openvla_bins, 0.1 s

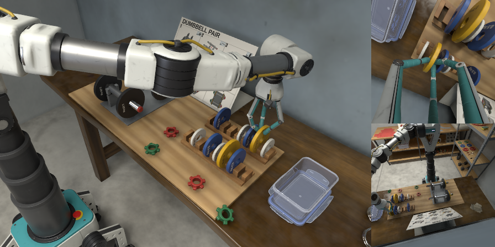R 255 20 1006, 0 75 66, -70 -47 53, 6, tips 0 -16 199, 3 4 199, -5 4 198. Base. Camera 797, 0 -75 -66

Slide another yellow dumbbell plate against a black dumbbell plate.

128 126 126 128 128 128 48 128 128 128 128 128 128 128 128 128 128 128 128
